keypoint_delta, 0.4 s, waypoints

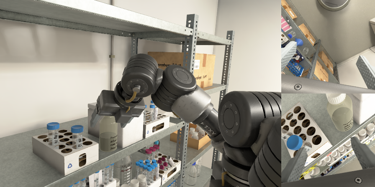R -83 192 556, -40 72 56, 88 14 45, 80. L 153 282 252, 0 100 0, 10 0 -99, 110. Camera 326, 1 18 98, 100 -4 0

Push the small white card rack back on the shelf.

R469555479503526431458500493 L500500501
